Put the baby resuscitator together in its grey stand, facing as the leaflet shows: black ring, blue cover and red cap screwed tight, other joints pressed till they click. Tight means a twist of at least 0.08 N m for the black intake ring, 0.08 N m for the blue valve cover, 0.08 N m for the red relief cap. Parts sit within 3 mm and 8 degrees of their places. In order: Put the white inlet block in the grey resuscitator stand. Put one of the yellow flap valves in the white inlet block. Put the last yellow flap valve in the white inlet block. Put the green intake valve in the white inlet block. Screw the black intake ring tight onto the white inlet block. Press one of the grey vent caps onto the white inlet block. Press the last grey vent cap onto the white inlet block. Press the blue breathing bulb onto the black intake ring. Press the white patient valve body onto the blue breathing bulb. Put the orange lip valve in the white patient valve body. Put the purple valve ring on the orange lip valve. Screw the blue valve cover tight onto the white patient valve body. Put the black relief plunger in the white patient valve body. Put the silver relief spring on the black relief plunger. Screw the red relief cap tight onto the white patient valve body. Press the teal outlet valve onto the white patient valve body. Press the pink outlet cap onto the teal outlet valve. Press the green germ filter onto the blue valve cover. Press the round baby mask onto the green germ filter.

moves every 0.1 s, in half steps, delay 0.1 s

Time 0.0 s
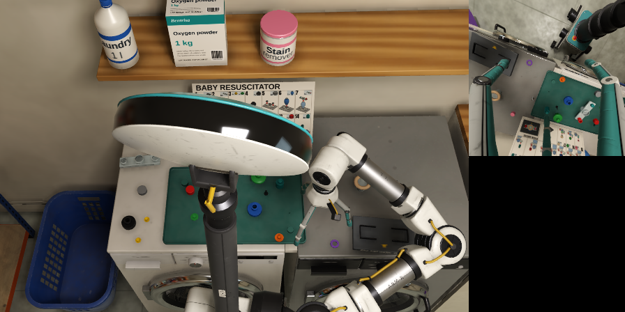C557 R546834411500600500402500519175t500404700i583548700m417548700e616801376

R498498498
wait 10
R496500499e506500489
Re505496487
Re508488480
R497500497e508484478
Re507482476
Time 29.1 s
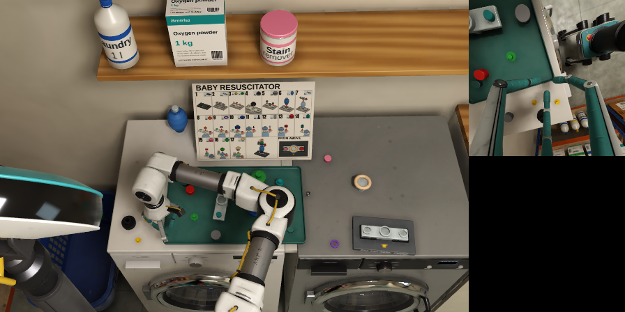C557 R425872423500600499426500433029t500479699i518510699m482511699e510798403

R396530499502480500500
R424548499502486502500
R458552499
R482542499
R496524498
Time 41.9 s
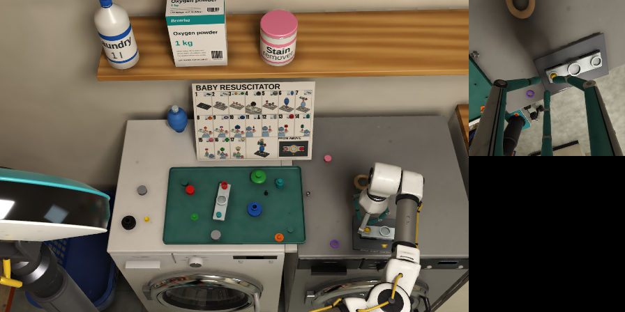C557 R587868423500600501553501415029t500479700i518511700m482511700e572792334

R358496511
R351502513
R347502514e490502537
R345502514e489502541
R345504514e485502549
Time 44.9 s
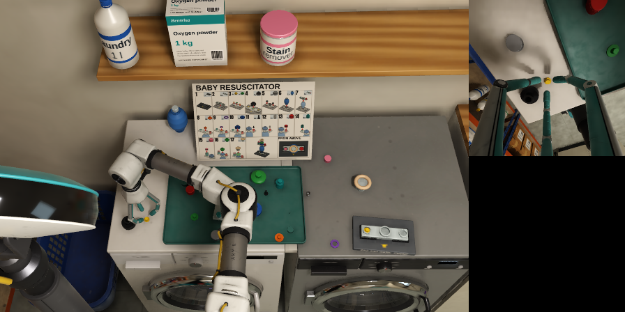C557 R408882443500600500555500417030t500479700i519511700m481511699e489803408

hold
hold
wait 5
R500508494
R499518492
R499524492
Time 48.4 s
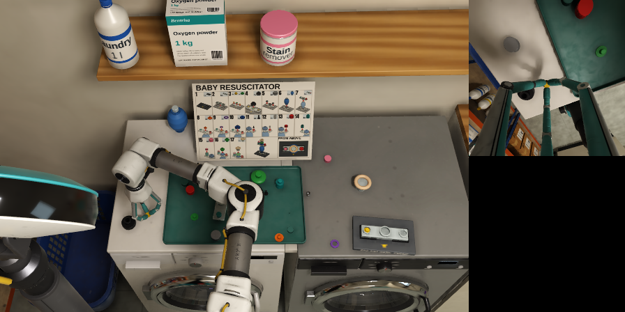C557 R413875441500600500555500417007t500491699i508504699m489506699e494800408

R635482483
R647490483
R651492482
R653492480
R651492480e620490426
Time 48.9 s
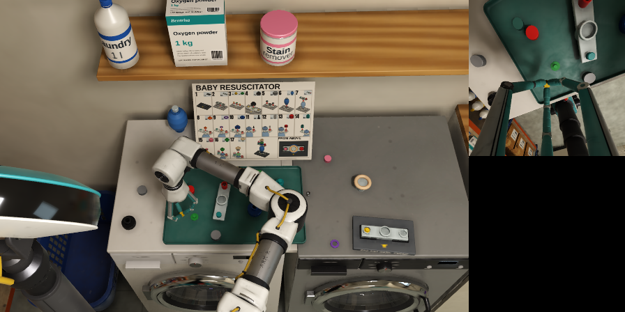C557 R444871438500600501555501417007t500491699i508504699m489506699e521798399

R651492480e611488421
R651492482e607488413
R651492482m511494496
R651492482
R651492482
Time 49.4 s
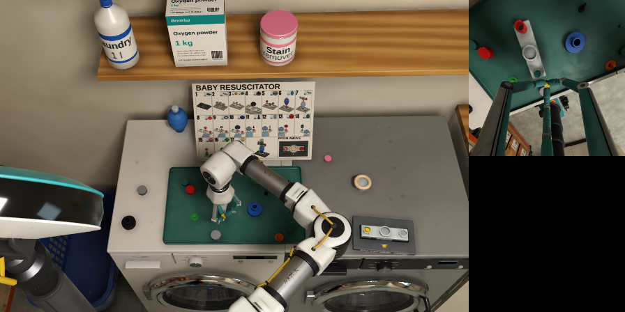C557 R479870434500600501555501417007t500491699i508504699m490506699e546795380

R653492482
R653490480
R653490480500498498500
R651492480
R651492482e539490415
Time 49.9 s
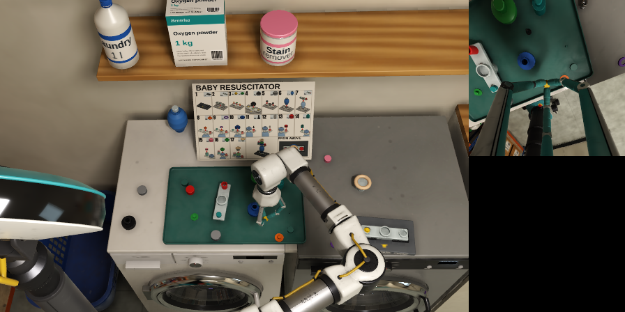C557 R514868430500600500556500417007t500491699i508504699m490506699e563794358

R651492482e533488420
R653492482
R653492482
R653490482
R651490482
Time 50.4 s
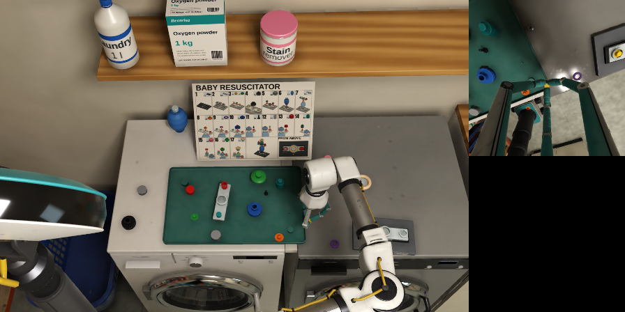C557 R549867427500600500556500417007t500491699i508504699m490506699e570792341

R651490480
R651492480
R653492480
R651492482
R651490482500498498500
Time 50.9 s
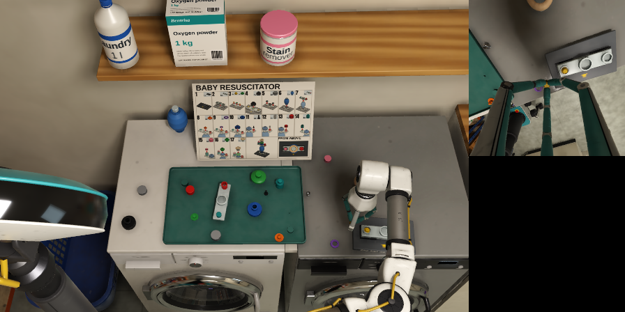C557 R584866423500600500556500417007t500491699i508504699m490506699e572792334

R649490483i490496497m511493495
R639492483e489496549
R625500484
R597520488
R568540492
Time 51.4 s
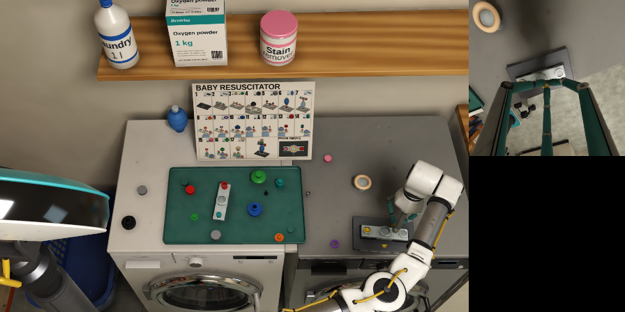C557 R616866419499600499557500418007t500491699i508505700m490506699e570792340

R536548494
R514540497
R500522496
hold
hold
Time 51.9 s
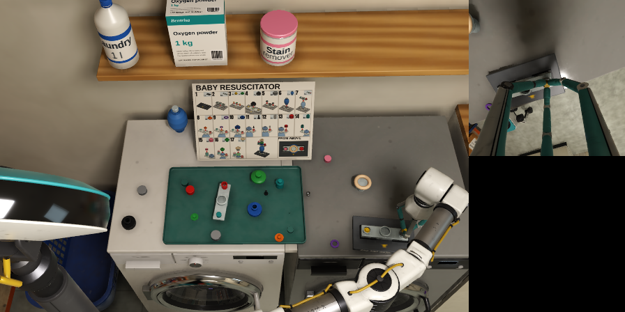C557 R623875418500600499557499418007t500491699i508505700m490506699e568795346

hold
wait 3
R494494496
hold
hold
hold
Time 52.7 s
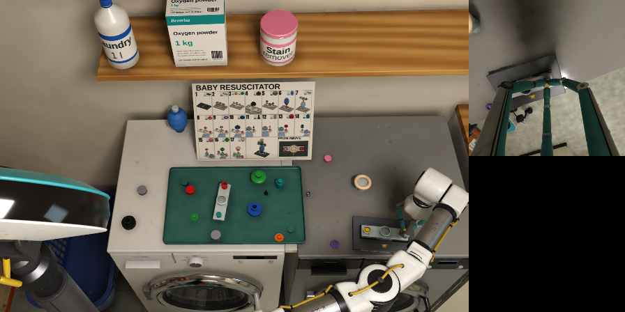C557 R622874418500600500557499418007t500491699i508505700m490506699e568795346

R496496496
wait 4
R496502496
R496508494
R496510494
R496508496502504502500
R496504496502524502500
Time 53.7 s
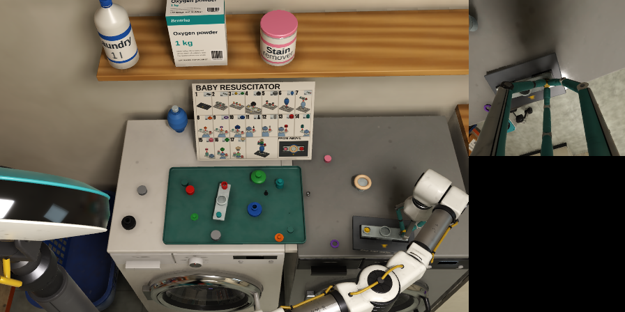C557 R622876418500600500557499418007t500491699i508505700m490506699e568795345

R496502498500546500500
R498500498500560500500
R498498498500566500500
R496498496500568500500
R494496494500568500500t499506499i490495496
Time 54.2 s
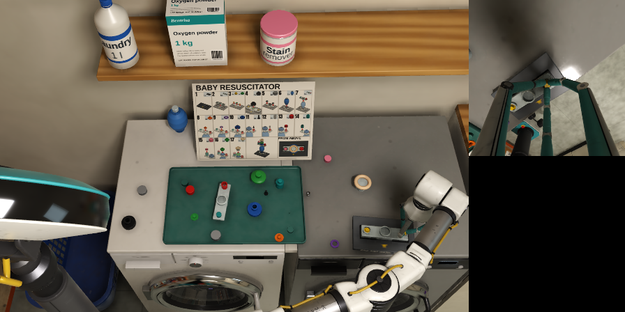C557 R623877418500600500522500403007t500491699i508505700m490506699e568796346

R494498492500566498500
R497498492500566498500
R500498494500568500500
R500498496500568500500
R496498496500568500500
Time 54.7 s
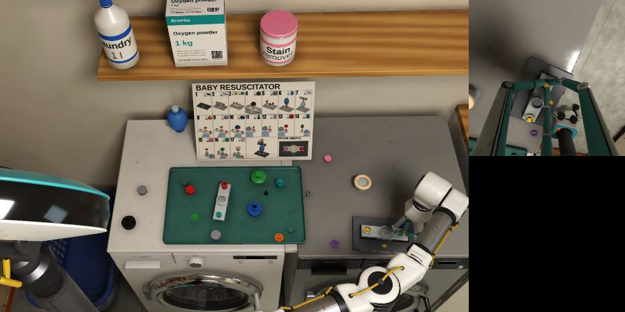C557 R623878417500600500470500404007t500490700i508504699m490506699e568796345

R494498496500562500500
R496498496500544500500
R496498496
hold
hold
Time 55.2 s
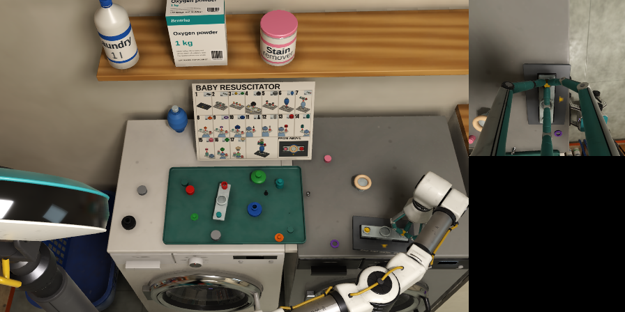C557 R623878417500600500439500420007t500491700i508504699m490506699e568796345

hold
Rt500503499i495498498m505497498
Rt500501500i500500501m500500501
Rt500499500i501500500m499500500
Rt500498500i502501500m499500500
Rt500497500m499501499
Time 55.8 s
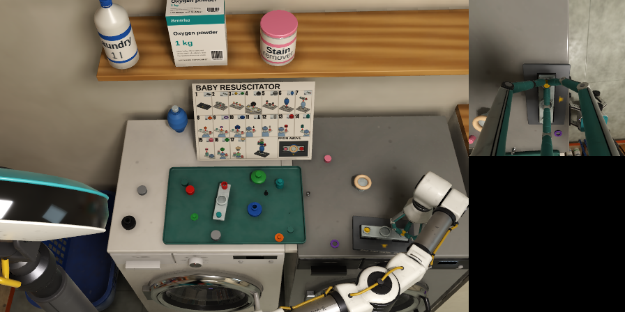C557 R623878417500600500439500420009t500490700i508505700m488507700e568796345

Rt500497500i503502500m498501499
Rt500491500i509505500m494504500
Rt500490500i510506500
Rt500495500m498501501
Rt500501500i501501500
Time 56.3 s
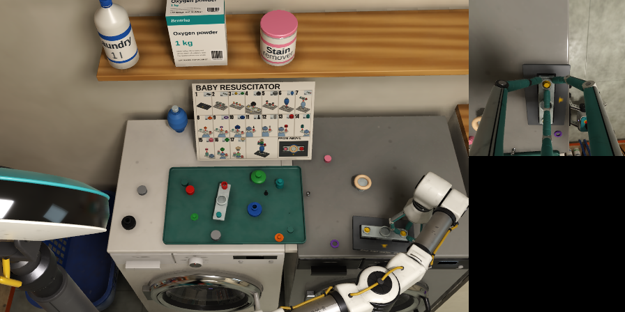C557 R623878417500600500440500420028t500479699i518510699m482510699e568796345

Rt500502500i498499500
hold
hold
R494474496
R488452499t500497500i502501500m498501500
R464432502t500496500i503502500m497502500
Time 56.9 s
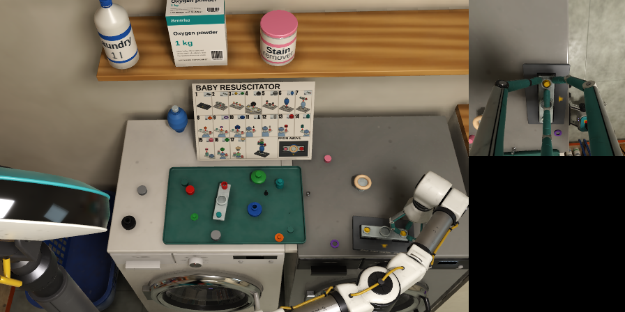C557 R623876417500600500440500420025t500481700i517510699m483510700e568796345

R434432504t500497500
R400452510
R377476514
R357494517
R347500520e503498484
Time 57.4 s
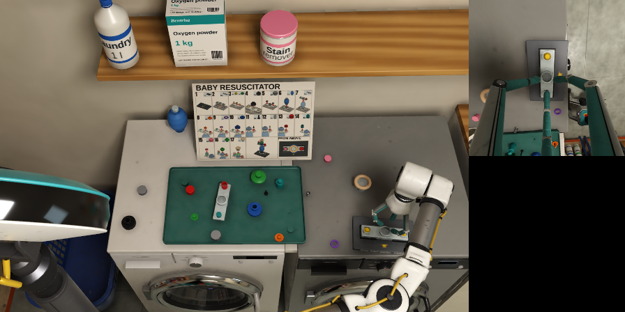C557 R605866420501600500440501420032t500477700i520511699m480511700e571792336

R343502518500498502500e502496498
R343502518
R343504520
R345502520
R345502520
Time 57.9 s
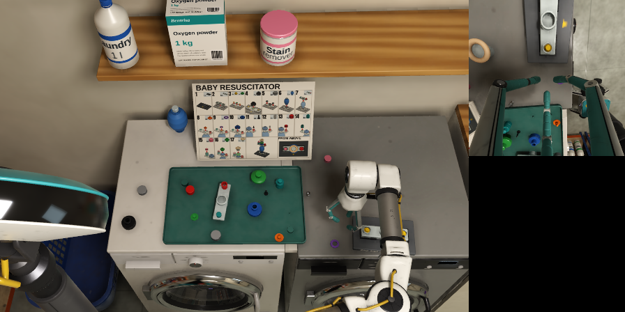C557 R570867425501600501440501420032t500477700i520511699m480511700e571792334

R345502520
R345502520498498502500
R345504520e478502566
R345502520
R345502518
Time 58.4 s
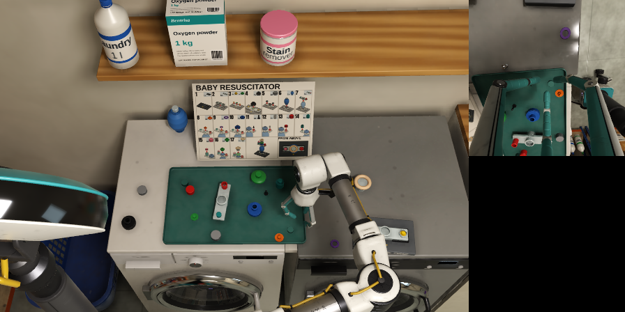C557 R536869430501600500441500419032t500477700i520511699m480511700e568793346

R345502518
R345504518
R345502520502498500500
R345502520
R345502520e432506591
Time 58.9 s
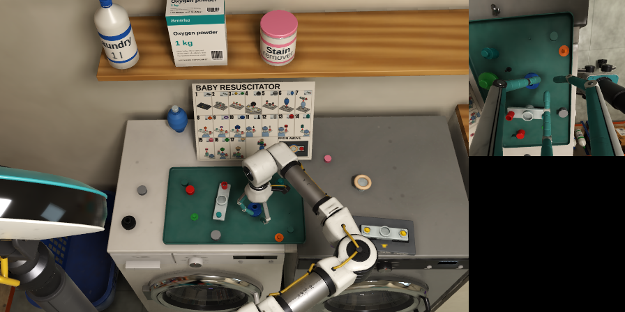C557 R502870435501600500441501419032t500477700i520511699m480511700e559795365

R345502520e425504589
R345502520500498502500e417502587
R347502520
R357504517
R373510514
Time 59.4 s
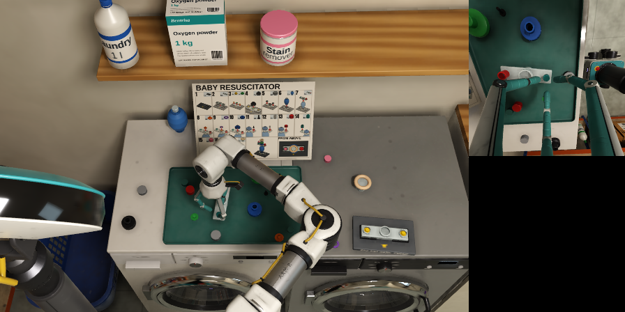C557 R467871440500600500442500418032t500477700i520511699m480511700e540795386

R400530510
R430548508
R462552504
R484542501
R496522498
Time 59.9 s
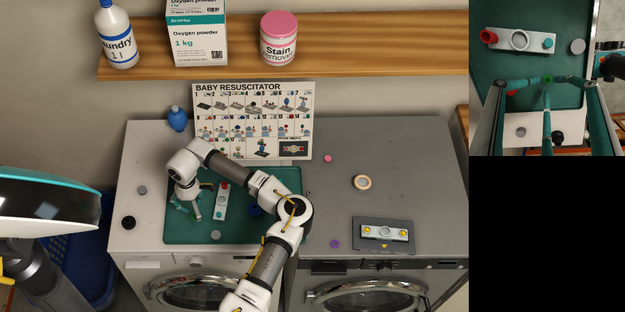C557 R450879443500600500442500418032t500477700i520511699m480511700e525800396

hold
hold
R498498498
hold
hold
hold
R500498498
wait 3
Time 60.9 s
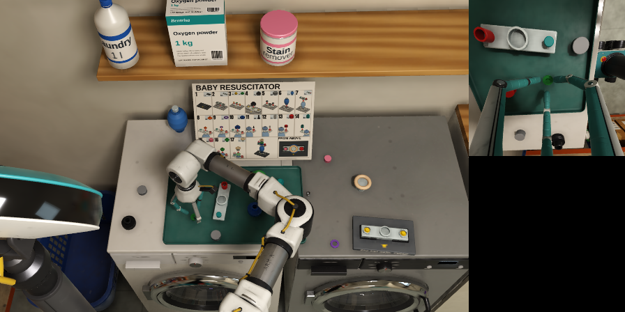C557 R450881443500600500442500418032t500477700i520511699m480511700e525801396

R498508496
R500518494
R500524494
R500518496
R498510498
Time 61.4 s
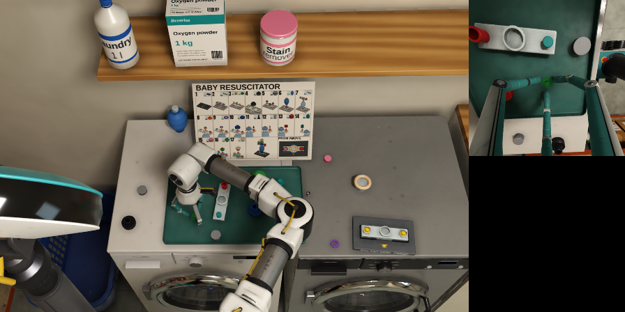C557 R450885442500600500442500418032t500477700i520511699m480511700e525803396

hold
hold
Rt500503500i498499500m503498500
Rt500505500i496498500m505497500
Rt500505500i496498500m505497500
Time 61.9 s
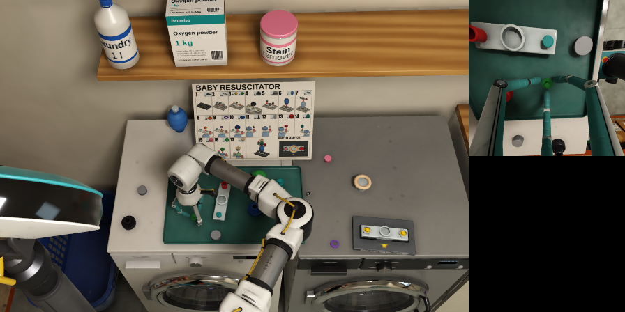C557 R450886442500600500442500418029t500479700i519511699m482510700e525804396

Rt500505500i496498500m505497500
Rt500505500i496498500m505497500
Rt500505500i496498500m505497500
Rt500505500i496498500m505497500
Rt500505500i496498500m505497500
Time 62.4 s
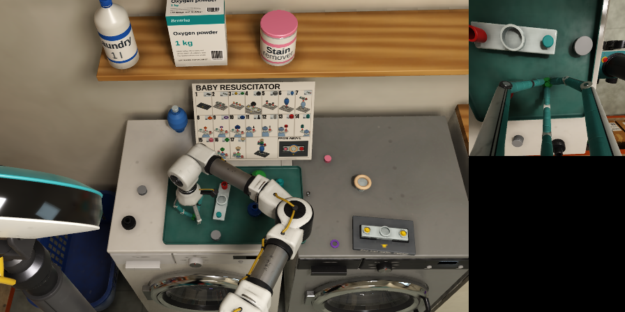C557 R450886442500600500442500418012t500488700i512507699m490506700e525804396

Rt500505500i496497500m505497500
Rt500502499i498498499m504498498
Rt500506497i493495497m509495496
R498500498t500509496i489494495m511493494
hold
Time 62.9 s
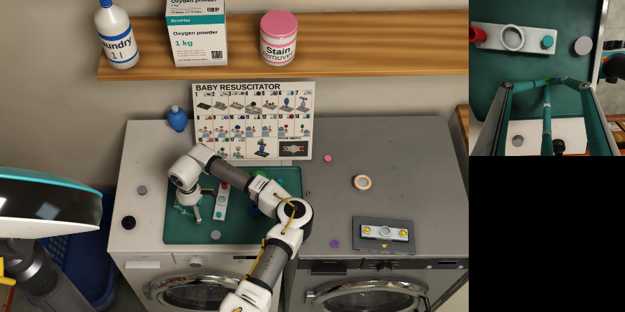C557 R450886442500600500442500418007t500490699i511506699m493505700e525804396

hold
R498476498t500508497i490494496m510494496
R502452496
R520426495
R544416491
